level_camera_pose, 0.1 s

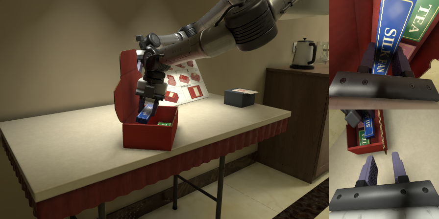R -83 140 1089, -10 64 -76, -99 0 13, 31. L -56 244 873, -19 98 2, 97 19 -13, 35. Base. Camera 338, 0 27 96, 100 -1 0
R479535522490564424401500513031 L486561468481598502597519487035 B500500500

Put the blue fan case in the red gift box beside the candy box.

L485569469481598502597519487032
